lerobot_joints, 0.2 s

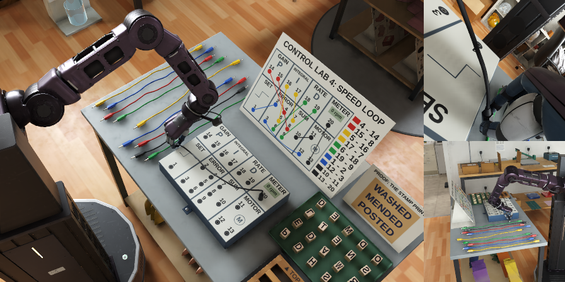R joints -30 116 -86 92 15 68 -33, 0 -473 33, 2 13 -99, -23 97 12, 1, tips 12 30 104, 15 49 106, 5 37 57, -8 34 51, -17 33 46. Torso joints 582. Base. Camera -690 -292 1170, 49 -21 -85, -39 -92 1
{"j1.pos": -30.1, "j2.pos": 115.9, "j3.pos": -85.6, "j4.pos": 92.0, "j5.pos": 14.7, "j6.pos": 68.4, "j7.pos": -33.4, "grip.pos": 1, "thumb_x.pos": 12.5, "thumb_y.pos": 29.9, "thumb_z.pos": 104.1, "index_x.pos": 15.4, "index_y.pos": 49.1, "index_z.pos": 105.9, "middle_x.pos": 5.2, "middle_y.pos": 37.2, "middle_z.pos": 56.9, "ring_x.pos": -8.1, "ring_y.pos": 34.0, "ring_z.pos": 50.5, "little_x.pos": -17.5, "little_y.pos": 32.8, "little_z.pos": 45.9, "t1.pos": 582.0, "forward.pos": 0.0, "left.pos": 0.0, "turn_left.pos": 0.0}

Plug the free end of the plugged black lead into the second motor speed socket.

{"j1.pos": -30.1, "j2.pos": 115.9, "j3.pos": -85.6, "j4.pos": 92.0, "j5.pos": 14.7, "j6.pos": 68.4, "j7.pos": -33.4, "grip.pos": 0, "thumb_x.pos": 14.4, "thumb_y.pos": 42.4, "thumb_z.pos": 99.9, "index_x.pos": 16.2, "index_y.pos": 35.0, "index_z.pos": 100.6, "middle_x.pos": 5.2, "middle_y.pos": 37.2, "middle_z.pos": 54.9, "ring_x.pos": -8.1, "ring_y.pos": 34.0, "ring_z.pos": 48.5, "little_x.pos": -17.5, "little_y.pos": 32.8, "little_z.pos": 43.9, "t1.pos": 582.0, "forward.pos": 0.0, "left.pos": 0.0, "turn_left.pos": 0.0}
